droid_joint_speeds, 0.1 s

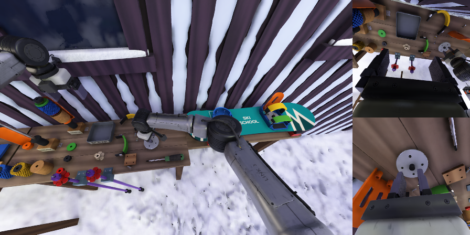R joints 77 -2 -95 68 80 -81 7, 532 107 64, 0 0 -100, -91 42 0, 29. L joints 105 46 -98 69 99 -96 23, 625 384 319, 0 0 -100, 0 -100 0, 94. Torso joints 303. Base. Head -6 55. Camera 232 -8 661, 57 -6 -82, -11 -99 0

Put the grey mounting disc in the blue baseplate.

[-0.14, -0.03, -0.07, -0.08, -0.14, 0.12, 0.00, 0.69, 0.00, 0.00, 0.00, 0.00, 0.00, 0.00, 0.00, 0.00, 0.001, 0.000, 0.000, 0.00, 0.00, 0.00]
